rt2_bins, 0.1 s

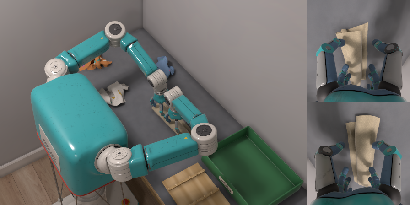R 471 -88 50, 22 1 -97, -70 70 -15, 84, tips 0 -49 123, 48 0 123, 0 48 123, -48 0 123. L 468 28 51, 22 -1 -97, 69 71 15, 84, tips 0 49 123, 49 0 123, 0 -49 123, -48 0 123. Base. Camera -270 -937 1484, 37 53 -76, 83 -55 2

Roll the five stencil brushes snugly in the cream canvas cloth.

0 129 128 126 128 128 128 85 128 128 128 128 128 128 128 128 128 128 128 128 129 129 126 128 128 128 85 128 128 128 128 128 128 128 128 128 128 128 128 128 128 128
